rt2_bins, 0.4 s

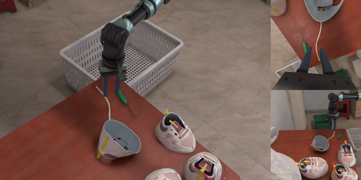R 251 280 77, 0 1 -100, 97 24 0, 28. Camera 265 1005 903, -9 -66 -74, -99 2 10

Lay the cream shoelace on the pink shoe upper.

0 128 127 121 128 128 128 166
